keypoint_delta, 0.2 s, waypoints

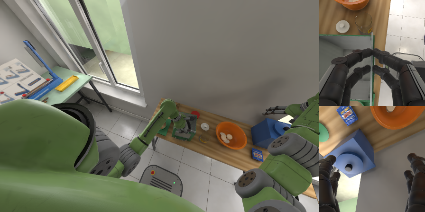R 701 550 289, 16 98 13, -64 0 77, 126, tips 18 -74 147, 18 74 147, -18 74 147, -18 -74 147. L 179 662 282, 53 84 -12, -25 2 -97, 0, tips 18 7 146, 18 -6 146, -18 -8 146, -18 8 146. Base. Head 22 55. Camera 863, 0 82 58, 100 0 0

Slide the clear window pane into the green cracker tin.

R501500500499501500499501500i500500500r500500500 L500510500501499501501499501t500498499i500503499m500504498r500495498 B500500500
